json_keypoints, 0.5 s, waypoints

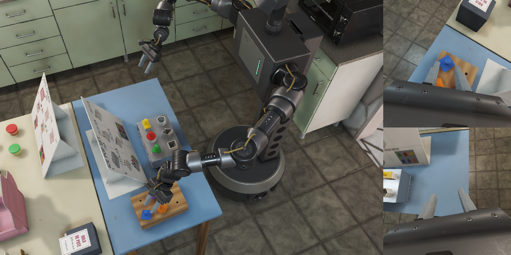R 579 -292 186, 56 17 -81, 28 -96 0, 52. L 763 433 123, 55 21 -81, 35 -94 0, 35. Camera 819 1014 1501, -21 -53 -82, -94 35 2
{"right": {"points": [511.3, -312.0, 283.2, 568.7, -257.7, 186.0, 588.7, -326.6, 185.8]}, "left": {"points": [697.0, 408.1, 220.0, 772.9, 407.2, 123.0, 753.5, 459.1, 123.2]}}

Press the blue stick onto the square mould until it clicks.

{"right": {"points": [512.0, -312.1, 282.9, 569.3, -257.8, 185.7, 589.3, -326.7, 185.4]}, "left": {"points": [718.7, 415.6, 187.6, 794.7, 414.9, 90.7, 775.4, 466.8, 90.9]}}
